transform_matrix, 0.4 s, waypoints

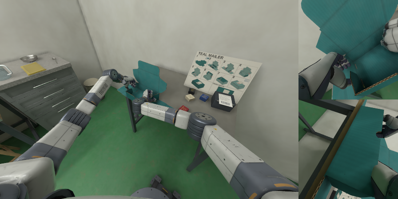R 686 31 836, 53 -75 -39, 81 58 -1, 0, tips 17 36 106, 20 50 107, 7 45 62, -10 43 56, -22 41 51. L 758 222 855, 15 -10 -98, -82 54 -18, 37, tips 13 -20 124, 21 -72 125, 4 -72 125, -12 -72 122, -28 -74 109. Base. Head 6 44. Camera 127 9 1342, 72 8 -69, 11 -99 0
right matrix: -0.232 0.813 0.534 0.686 0.313 0.582 -0.751 0.031 -0.921 -0.007 -0.389 0.836; gripper: 0.000; thumb: 0.017 0.036 0.106; index: 0.020 0.050 0.107; middle: 0.007 0.045 0.062; ring: -0.010 0.043 0.056; little: -0.022 0.041 0.051
left matrix: -0.546 -0.823 0.153 0.758 -0.838 0.538 -0.096 0.222 -0.004 -0.181 -0.984 0.855; gripper: 0.037; thumb: 0.013 -0.020 0.124; index: 0.021 -0.072 0.125; middle: 0.004 -0.072 0.125; ring: -0.012 -0.072 0.122; little: -0.028 -0.074 0.109
base: 0.000 0.000 0.000
head: 0.111 0.761

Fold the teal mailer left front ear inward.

right matrix: -0.207 0.820 0.534 0.690 0.283 0.573 -0.769 0.026 -0.936 -0.008 -0.351 0.824; thumb: 0.020 0.055 0.094; index: 0.024 0.034 0.095; little: -0.021 0.041 0.052
left matrix: -0.548 -0.836 0.006 0.720 -0.836 0.548 -0.003 0.190 -0.001 -0.007 -1.000 0.853; gripper: 0.034; thumb: 0.015 -0.023 0.125
head: 0.112 0.760
